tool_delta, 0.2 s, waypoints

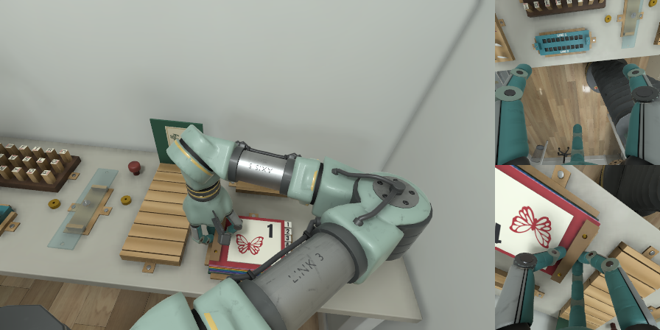R -46 540 319, 7 100 -1, -99 7 8, 15, tips 0 -28 147, 8 5 147, -8 5 147. L -608 267 289, 0 100 0, 95 0 32, 142, tips 0 82 147, 71 -41 147, -71 -41 147. Base. Camera 595, 4 71 70, 100 -5 0

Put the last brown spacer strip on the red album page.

R500500501499500500504t500497499i502501500m498501500 L500500500500500500500 B500500500
